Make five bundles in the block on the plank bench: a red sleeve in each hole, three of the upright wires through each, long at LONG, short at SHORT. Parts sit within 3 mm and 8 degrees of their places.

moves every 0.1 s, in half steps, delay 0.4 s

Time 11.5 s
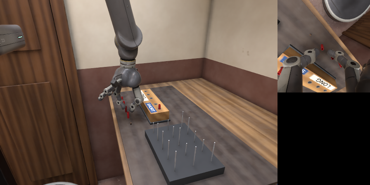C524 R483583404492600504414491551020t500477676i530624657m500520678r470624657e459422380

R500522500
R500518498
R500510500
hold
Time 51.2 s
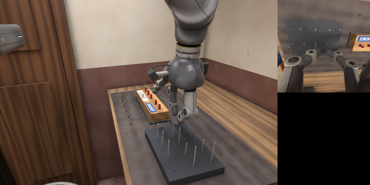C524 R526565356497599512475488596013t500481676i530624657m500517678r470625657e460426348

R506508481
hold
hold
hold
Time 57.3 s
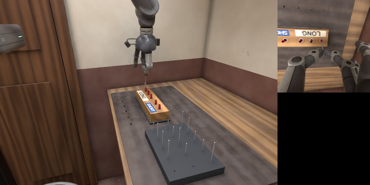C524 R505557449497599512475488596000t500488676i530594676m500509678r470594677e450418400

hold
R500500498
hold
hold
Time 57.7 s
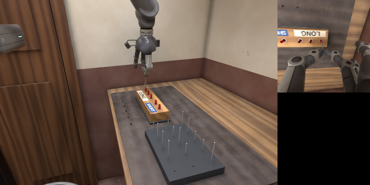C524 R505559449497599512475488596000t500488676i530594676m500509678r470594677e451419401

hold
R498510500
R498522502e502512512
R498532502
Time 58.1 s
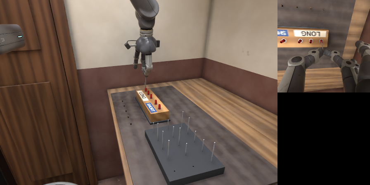C524 R505559449497599512475488596000t500488676i530594676m500509678r470594677e451420401

R498536502t500505498m500493497
R500534498t500502499m500498499
R500526498t500499500m500501500
R500512500t500498500m500502500
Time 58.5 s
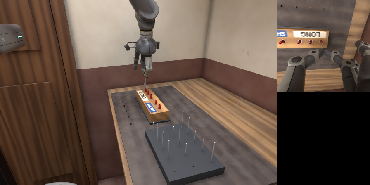C524 R505561449497599512475488596000t500488676i530594676m500509678r470594677e451421402

R500504500t500496500m500503500
Rt500495500m500504500
Rt500495500i500514493m500505500r500515492
Ri500517491r500517491
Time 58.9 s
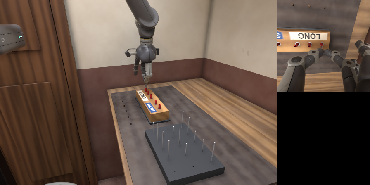C524 R505569449497599512475488596000t500488676i530594676m500511678r470594677e454426403

R500496500i500521488r500517490
R500482498i500515490r500516489
R503468490t500499500i500512491r500513490
R512466458i500508493r500509492
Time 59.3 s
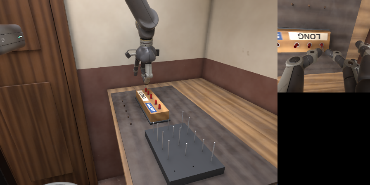C524 R505569449497599512475488596007t500484676i530594676m500514678r470595676e454426403

R524470426r500504496
R534482407r500505496
R535494400i500502499r500503497
R533502399r500504496
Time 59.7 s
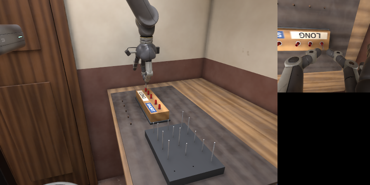C524 R505565448497599512475488596012t500481676i530619662m500517678r470620661e453423402

R535504398
R535506398
R535506398
R535506398e513510450
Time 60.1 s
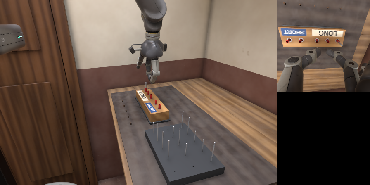C524 R511561432497599512475488596013t500481676i530624657m500517678r470622659e455420390

R535504398e512512452
R535504398
R535506398
R535506400
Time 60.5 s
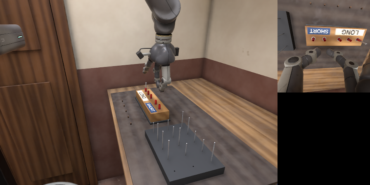C524 R520562406497599512475488596013t500481676i530625657m500517678r470625657e459421376

R535504398
R535506398
R535506398
R535506398
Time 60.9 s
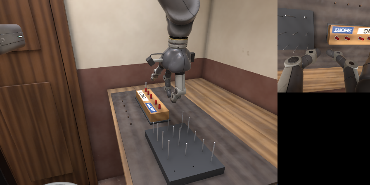C524 R528563384497599512475488596013t500481676i530625657m500517678r470625657e461425364

R535504400
R533506403
R530510411
R521512433
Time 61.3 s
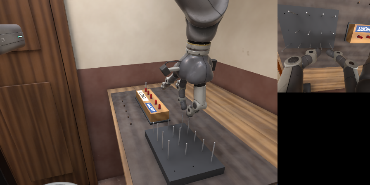C524 R536565361497599512475488596013t500481676i530625657m500517678r470625657e464431352

R514512458
R508508483
hold
hold
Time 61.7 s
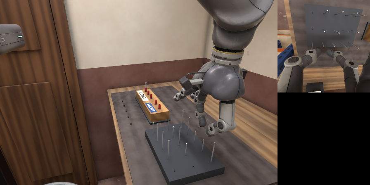C524 R543566340497599512475487596013t500481676i530625657m500517678r470625657e466441342

hold
R500510500
R500522500
R500526500
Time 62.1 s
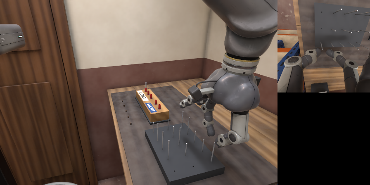C524 R546568334497599512475488596013t500481676i530625657m500517678r470625657e466445340

R500520500
R500512500
R500504500
hold
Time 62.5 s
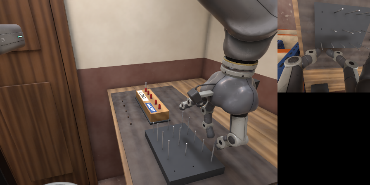C524 R545570334497599512475488596013t500481676i530625657m500517678r470625657e467447339

Rt500504500m500496500
Rt500505500m500495500
Rt500505500m500495500
Rt500505500m500495500
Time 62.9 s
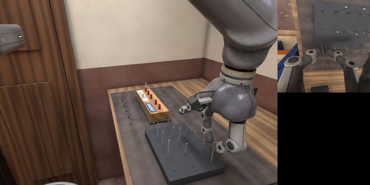C524 R546573334497599512475488596013t500481676i530625657m500517678r470625657e467449339

Rt500505500m500495500
Rt500505500m500495500
Rt500501499m500497498
Rt500503498i500498502m500493496r500497503
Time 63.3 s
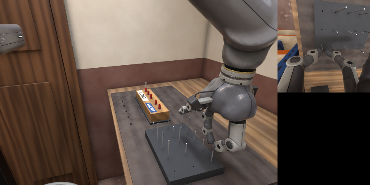C524 R546573334497599512475488596004t500485676i530625657m500512678r470625657e467449339

Rt500506497i500493506m500489494r500493506
Ri500492507m500490496r500493506
R500498500i500492507r500492506
R500484500i500492506r500492506
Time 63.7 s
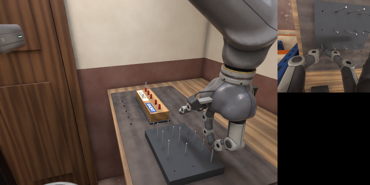C524 R546573334497599512475488596000t500487676i530625657m500510678r470625657e467449339

R500464500i500492506r500492506
R498438502i500493505r500492505
R495418509i500494504r500492505
R488412530i500498502r500492505e479430525
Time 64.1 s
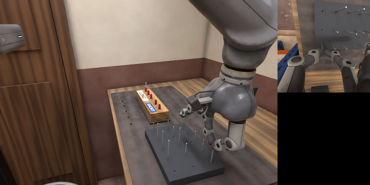C524 R546573334497599512475488596000t500488676i530616664m500509678r470616664e467449339

R481418555i500498501r500492505
R475440580r500492504
R468464593i500500499r500495502
R465486600
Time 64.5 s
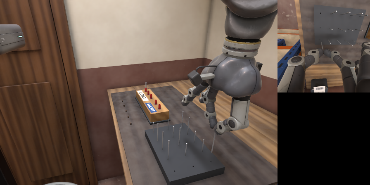C524 R545558335498599512475488596000t500488676i530608670m500509678r470606670e464439340

R465500602r500497501
R466506604
R466508604
R465508602
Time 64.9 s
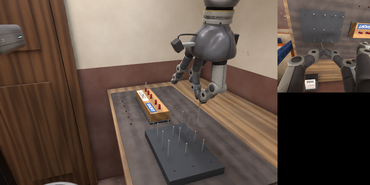C524 R539547353498599511475488596000t500488676i530602674m500509678r470598675e459424349

R463510602
R463508602
R465508602
R465508602e492492558
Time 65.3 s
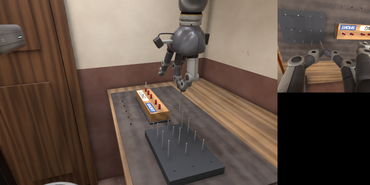C524 R531548376497599512475488596000t500488676i530602674m500509678r470595676e456417359

R465508602
R463508602
R465508602
R465508602
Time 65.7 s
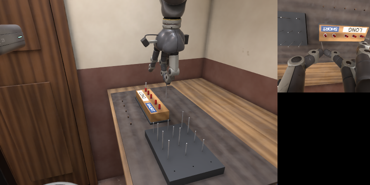C524 R522550399497599512475488596000t500488676i530602674m500509678r470595676e455415370

R465510602
R465510600
R468512591
R477514568
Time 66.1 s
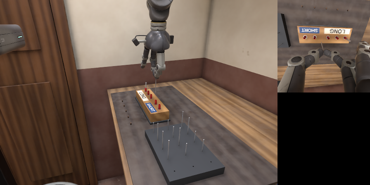C524 R515552419497599512475488596000t500488676i530602674m500509678r470595676e453414383

R487514540
R494508517
hold
hold
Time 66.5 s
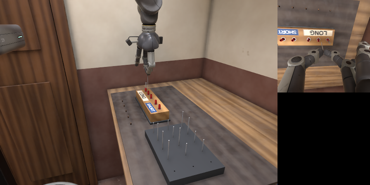C524 R507554441497599511475488596000t500488676i530602674m500509678r470595676e450416395

hold
R493502507
R487504512
R494504513
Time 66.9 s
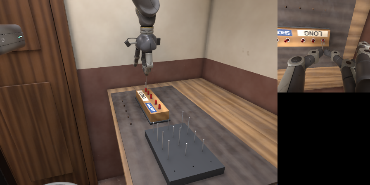C524 R506556446497599512475488596000t500488676i530602674m500509678r470595676e450418399

R505502509
R508504503
R504504499
R500506500
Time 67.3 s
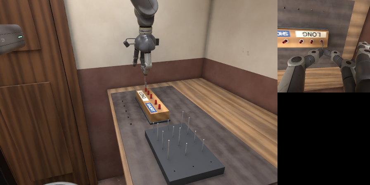C524 R504557448497599512475488596000t500488676i530602674m500509678r470595676e450418399

R500510500
hold
hold
hold
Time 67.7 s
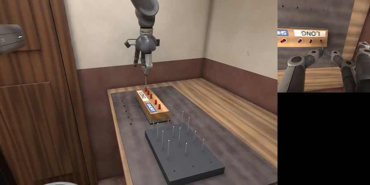C524 R505558449497599512475488596000t500488676i530602674m500509678r470595676e450419400

hold
R498510500
R498522500
R498534500
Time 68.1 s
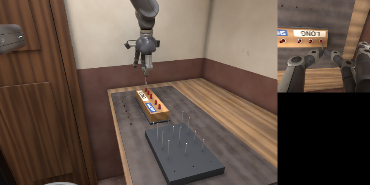C524 R505559449497599512475488596000t500488676i530602674m500509678r470595676e451420400

R500538500t500505498i500505497m500493498
R498534500t500502499i500502499m500498499
R498524500t500499500i500500501m500501500
R500512500t500498500i500499501m500502500
